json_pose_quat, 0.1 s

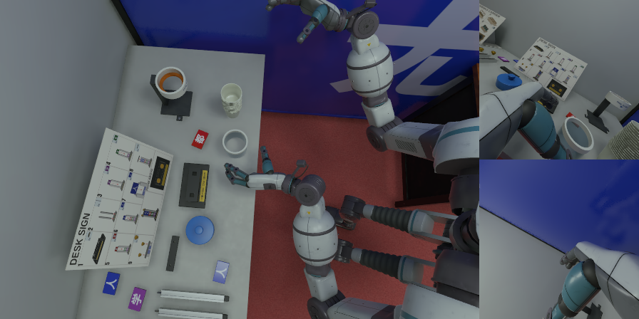R 644 -449 1120, 56 82 13, 82 -57 4, 119, tips 21 -14 152, 30 130 154, 6 130 155. L 632 -71 856, 66 -56 -50, -66 -75 -3, 119, tips 21 14 152, 30 -130 154, 6 -130 154. Camera 572 148 1847, 8 -21 -98, -94 -34 0
{"right": {"position": [0.644, -0.449, 1.120], "rotation": [0.338, -0.578, -0.318, -0.671], "gripper": 0.119, "thumb": [0.021, -0.014, 0.152], "index": [0.030, 0.130, 0.154], "middle": [0.006, 0.130, 0.155]}, "left": {"position": [0.632, -0.071, 0.856], "rotation": [0.165, 0.807, -0.312, 0.473], "gripper": 0.119, "thumb": [0.021, 0.014, 0.152], "index": [0.030, -0.130, 0.154], "middle": [0.006, -0.130, 0.154]}}

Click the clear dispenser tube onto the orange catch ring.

{"right": {"position": [0.645, -0.450, 1.119]}, "left": {"position": [0.654, -0.091, 0.838], "rotation": [0.164, 0.808, -0.312, 0.473], "index": [0.030, -0.129, 0.154]}}
